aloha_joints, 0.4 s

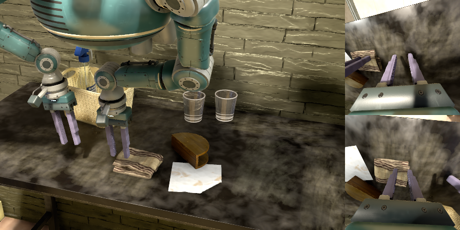R joints 31 -11 -113 83 27 -83 88, 87 79 59, 11 1 -99, -41 91 -3, 28. L joints -62 45 -15 127 11 -48 61, 24 213 71, 8 -15 -99, -35 92 -17, 32. Torso joints 682. Camera -572 -690 682, 67 59 -45, 67 -74 1
[-1.076, 0.779, -0.258, 2.221, 0.200, -0.840, 1.057, 0.40, 0.537, -0.198, -1.974, 1.448, 0.470, -1.453, 1.539, 0.35, 0.682]

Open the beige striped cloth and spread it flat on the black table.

[-1.112, 0.772, -0.221, 2.225, 0.225, -0.826, 1.095, 0.40, 0.522, -0.216, -1.981, 1.422, 0.463, -1.442, 1.535, 0.35, 0.682]
